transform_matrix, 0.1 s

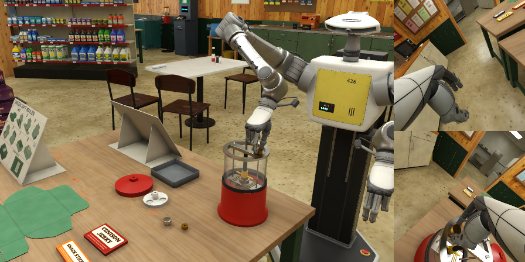R 599 -111 293, 0 -1 -100, 100 -5 0, 13, tips 15 29 134, 17 69 135, 7 48 68, -11 47 60. L 599 272 205, 0 0 -100, -98 -17 0, 56, tips 13 -15 134, 26 -87 135, 7 -87 135, -11 -43 72. Base. Camera 1569 410 794, -72 -59 -37, -64 77 0
right matrix: 0.054 0.999 0.003 0.599 0.999 -0.054 -0.005 -0.111 -0.005 0.003 -1.000 0.293; gripper: 0.013; thumb: 0.015 0.029 0.134; index: 0.017 0.069 0.135; middle: 0.007 0.048 0.068; ring: -0.011 0.047 0.060
left matrix: 0.174 -0.985 0.001 0.599 -0.985 -0.174 0.005 0.272 -0.005 -0.001 -1.000 0.205; gripper: 0.056; thumb: 0.013 -0.015 0.134; index: 0.026 -0.087 0.135; middle: 0.007 -0.087 0.135; ring: -0.011 -0.043 0.072
base: 0.000 0.000 0.000

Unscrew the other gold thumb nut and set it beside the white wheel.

right matrix: 0.502 0.865 -0.001 0.599 0.865 -0.502 -0.006 -0.109 -0.006 0.003 -1.000 0.293; gripper: 0.014; index: 0.017 0.071 0.135
left matrix: 0.174 -0.985 0.000 0.600 -0.985 -0.174 0.003 0.273 -0.003 -0.001 -1.000 0.204; index: 0.026 -0.086 0.135; ring: -0.011 -0.044 0.071
